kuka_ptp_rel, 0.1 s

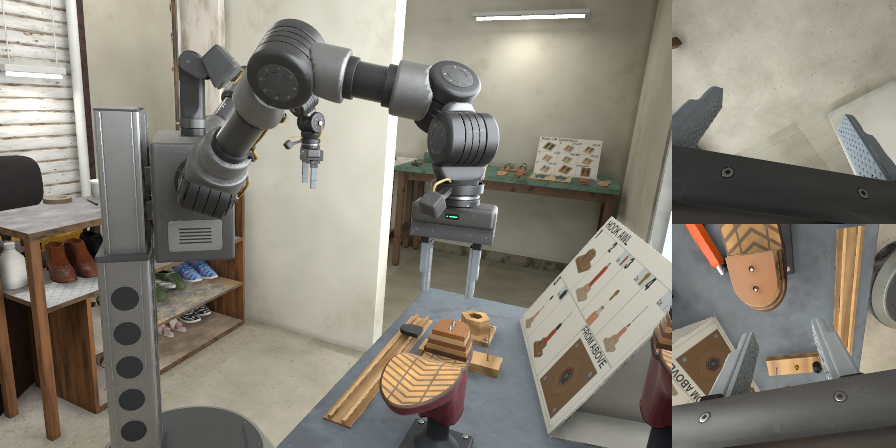R joints -17 134 -14 75 -65 49 36, 382 -696 1026, 0 -1 -100, -79 61 0, 52. L joints -32 135 40 116 -71 32 149, 445 385 988, 0 0 -100, 0 100 0, 110. Torso joints 602. Base. Camera 24 -1283 1281, 29 92 -25, 96 -29 4

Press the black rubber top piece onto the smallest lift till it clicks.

R: PTP_REL {A1 0.42, A2 0.74, A3 2.03, A4 4.00, A5 1.23, A6 -1.18, A7 -1.41}
R: GRIP(50.0)
L: PTP_REL {A1 -0.03, A2 -0.04, A3 -0.05, A4 -0.07, A5 0.00, A6 -0.02, A7 -0.11}
